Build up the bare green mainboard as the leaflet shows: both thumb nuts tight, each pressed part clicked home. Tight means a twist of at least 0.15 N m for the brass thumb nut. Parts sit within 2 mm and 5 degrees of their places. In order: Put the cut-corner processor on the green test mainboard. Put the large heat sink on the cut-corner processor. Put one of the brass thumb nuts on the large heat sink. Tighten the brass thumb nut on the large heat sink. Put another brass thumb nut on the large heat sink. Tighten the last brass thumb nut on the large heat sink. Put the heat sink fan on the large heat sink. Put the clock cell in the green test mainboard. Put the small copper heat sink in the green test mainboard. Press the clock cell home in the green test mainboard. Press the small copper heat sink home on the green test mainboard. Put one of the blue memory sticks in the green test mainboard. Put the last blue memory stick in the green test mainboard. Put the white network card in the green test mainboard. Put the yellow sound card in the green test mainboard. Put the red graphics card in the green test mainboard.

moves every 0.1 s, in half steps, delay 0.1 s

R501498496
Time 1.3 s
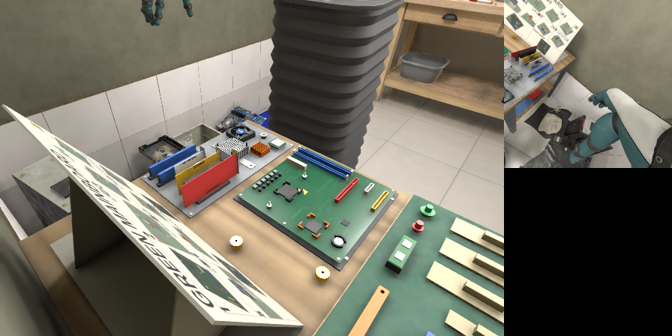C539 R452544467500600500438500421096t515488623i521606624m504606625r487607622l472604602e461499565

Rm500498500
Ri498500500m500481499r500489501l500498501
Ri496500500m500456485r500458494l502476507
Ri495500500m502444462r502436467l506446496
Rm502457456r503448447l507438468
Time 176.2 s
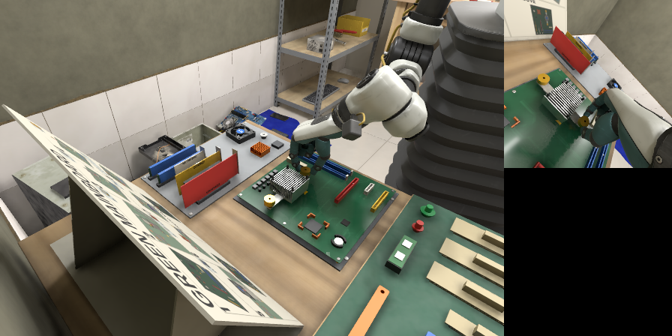C539 R534601378500600500417500556006t511531623i515561625m507544567r490540560l479539554e599560432

R501496496500538500500t509522492m500500497r500501497l500501498
R501496496500526500500
Rt510523492m500501498r500501498l500501499
hold
hold
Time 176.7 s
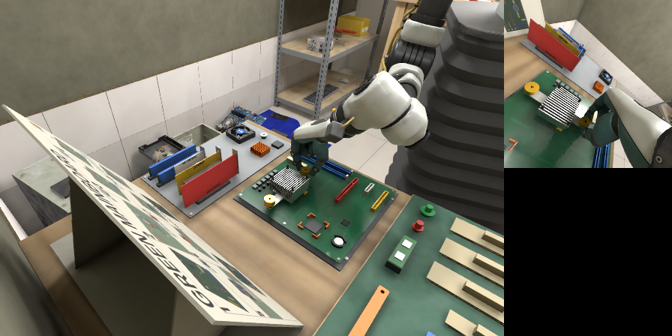C539 R534601378499600500426500568007t511531624i515561626m507545564r490541557l479540552e598560427

Rt506512497i502488496
Rt499500500i499500500m500499501
Rt500498500i500502500
Rt500496500i499504500
Rt502493500i500506499m500500502r500500502l500500502
Rt503495500i500506499m500498504r500498503
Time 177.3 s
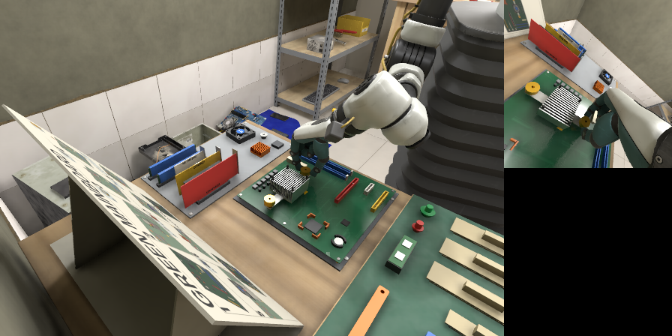C539 R534601377500600500426500568013t511527624i515566626m507544565r490541557l478540552e598560427

Rt503498501i500504500m500500507r500499506l500499505
Rt503500500i500501500m500500506r500500504l500499503
Rm500501505r500500503
Rt501500500r500500502l501500502
R502498500500492500500r500500502
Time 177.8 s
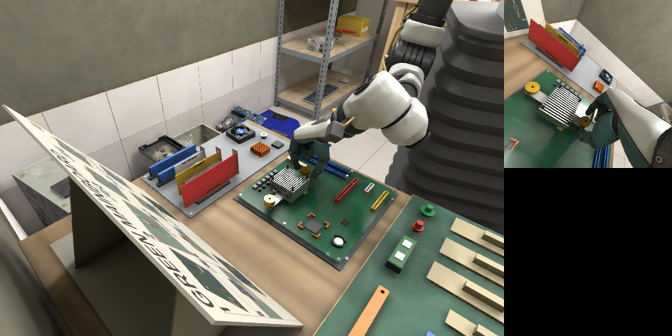C539 R534601377500600500426500567017t514525624i515569625m507543573r490540564l479539557e598560427

R502498500500478500500r500500502
R502498500500454500500r500500502l500500502
R502498500500428500500
R502496502500410500500m499500501
R500496502500402500500
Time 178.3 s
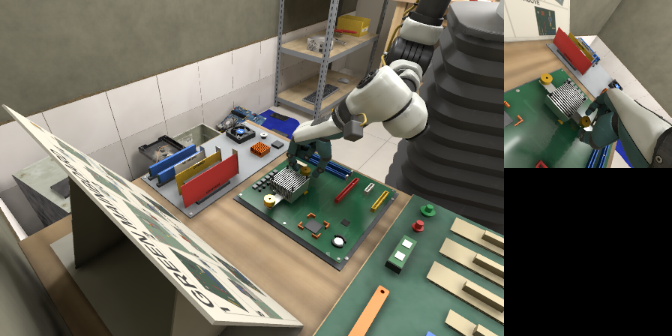C539 R534601377500600500405500532017t514525624i515569625m507543574r490540566l479539559e600560438

R502496500498420500500
R502498500498454500500
hold
hold
hold
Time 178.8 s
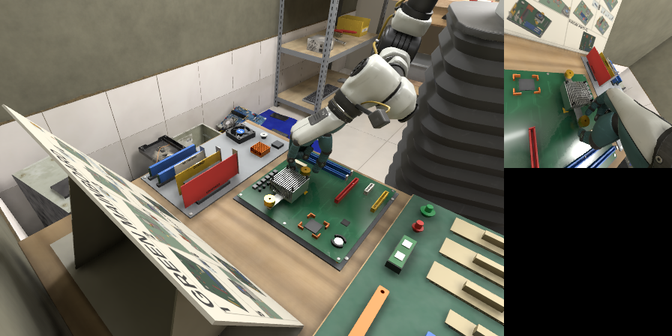C539 R534601378500600499400500496017t514525624i515569625m506543574r490540566l479539559e598558449

hold
Rt501504500i500496500
R500498498502500502500
Rt501504500i500496500
R502496498500502502500t500504500i500496500
R502496498500514500500i500496500
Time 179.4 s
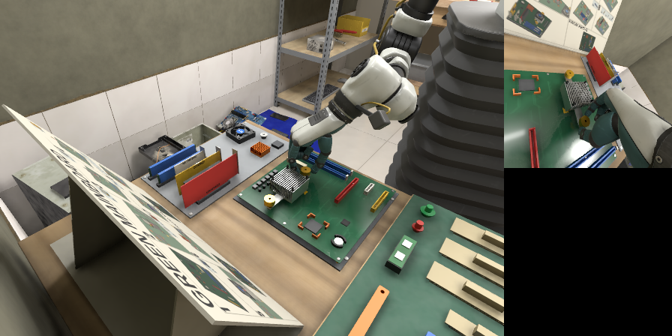C539 R534601378500600500400500496010t515529624i516565625m506543574r490540566l479539559e599558449

R502498498500528500500t500504500i500496500
R502498498500538500500t500503499i500496499
R502498498500540500500t502512496i502488496m500500498r500501498l500500498
R502498498500540500500t503521493i503479492m501500497r500500497
R502498498500540500500t504523492i503477491l501500497
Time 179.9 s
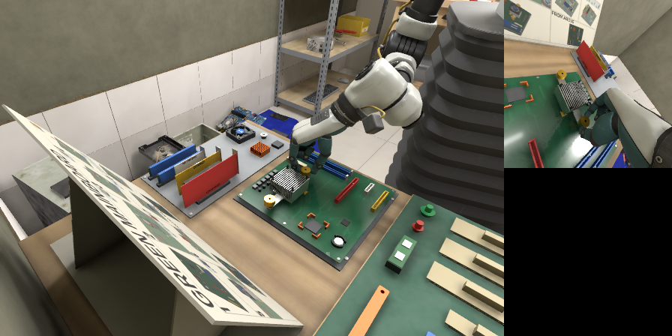C539 R534601378500600500403500524007t513531624i516563625m506543573r490540564l479539558e600560441

R502496498500540500500t505523492m500500497r500500497
R501496496500540500500t507523492i504479492m500500497r500500497l501501498
R501496496500540500500m500500497l501501498
R499496496500540500500m500500497r500500497l500500498
R499496496500540500500t509522492m500500497l500500498
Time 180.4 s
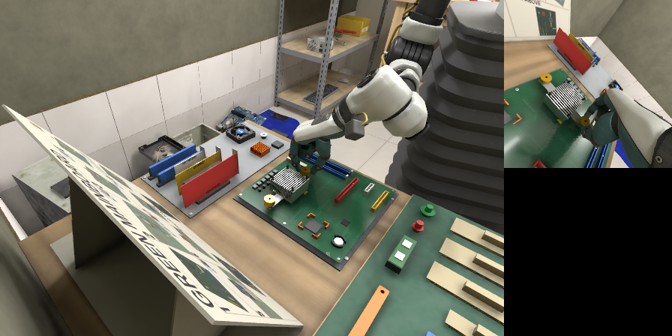C539 R534601378500600500414500551006t511532624i517562625m507543569r490540561l479540555e599560432

R499496496500538500500
R499496496500526500500t511523492m500500497r500501497l500501498
hold
hold
R502496500t512523492m500501498r499501499l500501499
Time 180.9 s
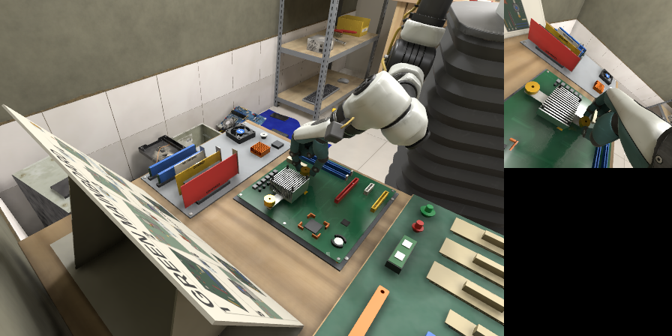C539 R534601377500600500426500568006t511532624i517561625m507544564r490541557l479541552e597560427

hold
Rt506512497i500489497m500500499r500501500
Rt499500500i500499500m500499501r501499500l500499501
Rt499498500i500502500
Rt500496500i501504500
R502498500t502494500i500506500m500500503r500499502l500500502
Rt503494500i498506500m500500506r499500504l500500503
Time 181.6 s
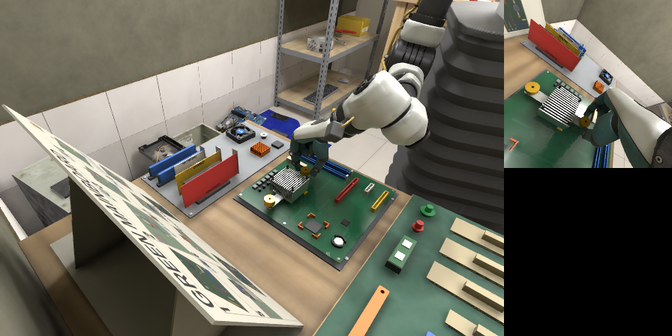C539 R534601377500600500426500568010t511529624i518565625m507543564r491541557l478540552e597560427

Rt503496500i498503500m500500506r499499504l500499503
Rt502499500i498501500m500500506r499501505l500500502
Rm500500505r500500504l500500502
Rt501500500m500500502
Rm500501502r500500502l500500502
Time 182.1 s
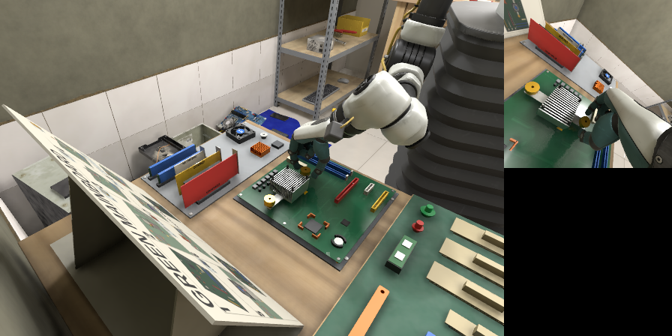C539 R534601377500600500426500568017t514524624i515570625m507543573r490540563l478540556e597560427

Rr500500502
hold
R502494500t501494501i500506500l501500501
R502480500t501482501i500518500l501499502
R500464500t500480500i500520500
R492454503491502507500
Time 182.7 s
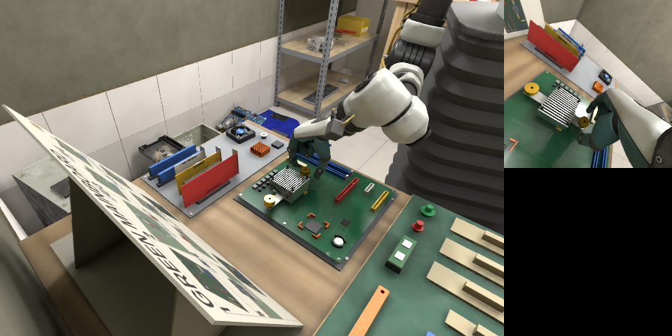C539 R534597378500600500426500568043t515507625i515587626m507544574r490540566l479539560e597560427

R485456508480506515500
R478464515471508521500t500497500
R474472518467508521500i500501500
R469478521465508523500
R461482520467512523500
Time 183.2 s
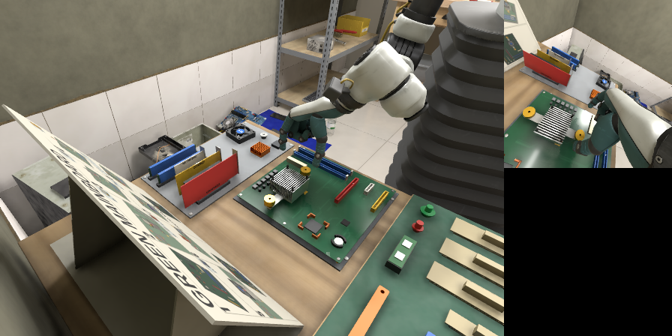C539 R528590380485596479430505571050t515502624i515591626m507544574r490540566l479539560e594559440

R445484524473516524500
R435486526485518520500
R435492524500518514500
R446500516511518506500
R461508508516514502500
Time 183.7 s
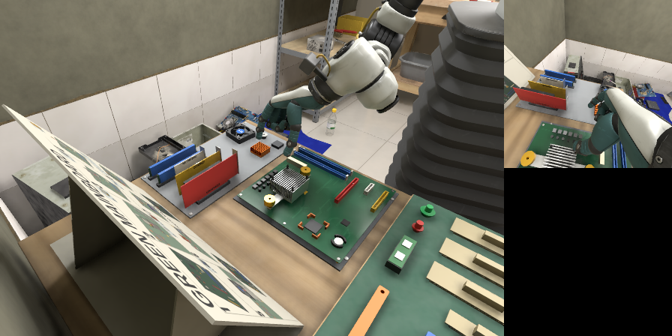C539 R513588386468591473440502580050t515503624i515591626m507544574r490540566l479539560e584555447

R474512504514510500500
R488508504
R498502502504502499500
hold
hold
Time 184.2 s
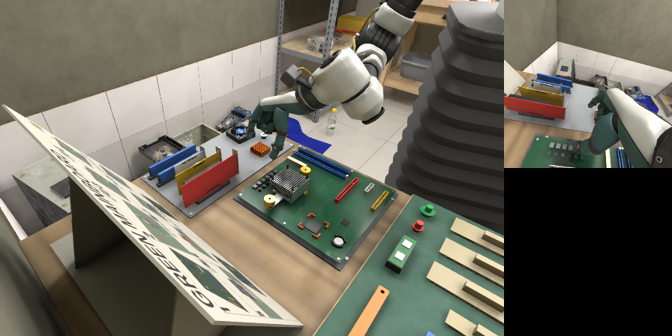C539 R510590387467593481443497582050t515503624i515591626m507544574r490540566l479539560e582555443

R502498498
B498499501
B494497503
B487493506
B479489510
B471484513
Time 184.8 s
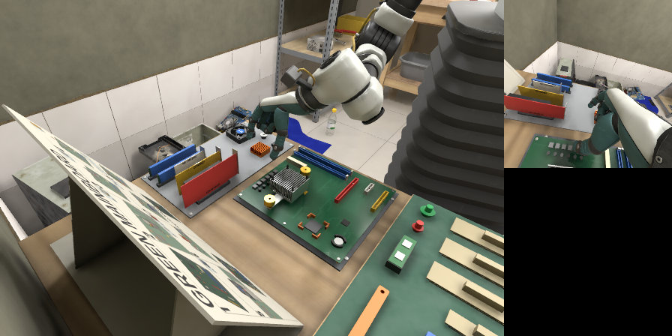C539 R510591388468593481442497582050t515503624i515591626m507544574r490540566l479539560e581555447

B466481516
B461479518
B458478520
B456476521
B455475522
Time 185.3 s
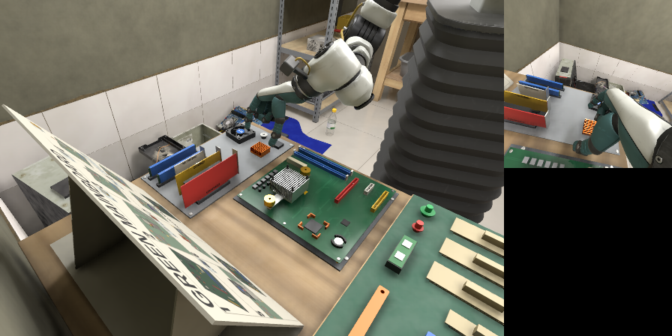C539 R509591401469593478437497578050t515503624i515591626m507544574r490540566l479539560e576555465

B455475522
B457476521
B460478519
B463480517
B468483515
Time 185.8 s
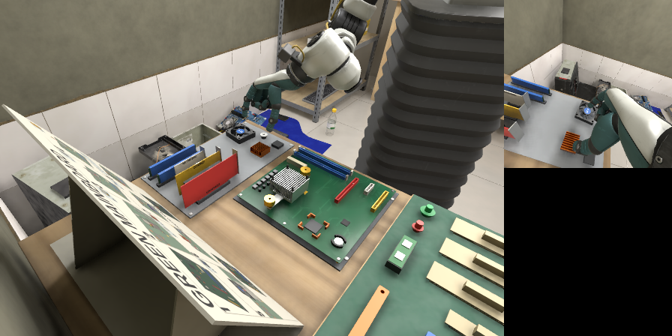C539 R507590417471593476431497573050t515503624i515591626m507544574r490540566l479539560e570555484

B474486512
B481490509
B488494506
hold
hold
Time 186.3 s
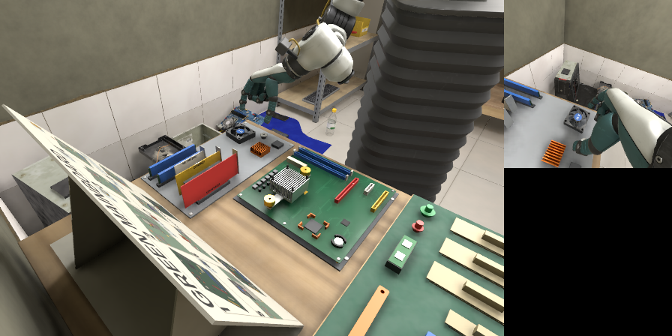C539 R506590423471592475429497570050t515503624i515591626m507544574r490540566l479539560e568555491

hold
hold
hold
hold
hold
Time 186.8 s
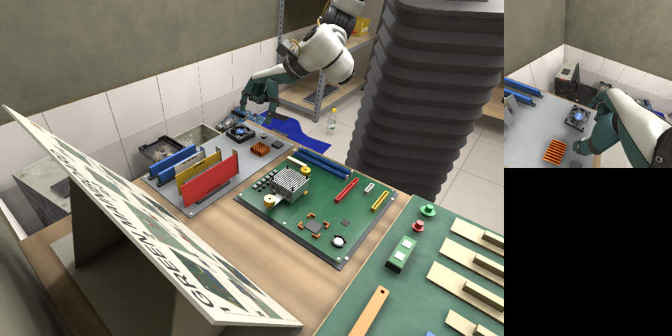C539 R506591423471593475429497571050t515503624i515591626m507544574r490540566l479539560e567555491

hold
hold
R494496501496502503500
R484496504493504505500
R471508510489508508500
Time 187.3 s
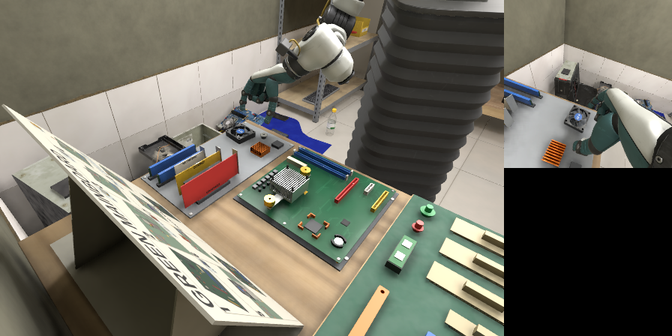C539 R505590423470592473430498571050t515503624i515591626m507544574r490540566l479539560e566554492

R466524513487508510500
R468536513487508510500
R475538510489506508500
R486532504
R496524501498502502500
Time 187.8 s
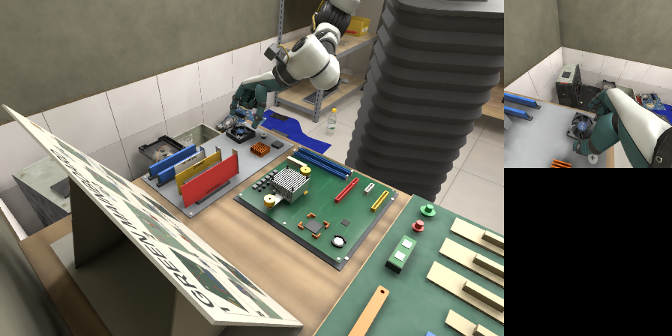C539 R498597425463587468434500575050t515503624i515591626m507544574r490540566l479539560e565553495

R502512500
hold
hold
R502502498
R502510498
